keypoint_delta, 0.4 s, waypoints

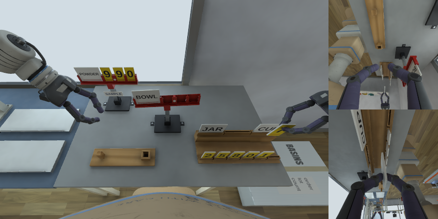R 403 400 230, -48 87 -7, 2 -7 -100, 0, tips 0 -6 145, 0 9 147. L -217 367 256, 50 86 -8, 3 8 100, 20, tips 0 19 146, 0 -18 146. Base. Head 0 53. Camera 649, 0 80 60, 100 0 0

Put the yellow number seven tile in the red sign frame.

R357470552503501500503501500t500527482i500459470 L500500500499501505499500496i500500500
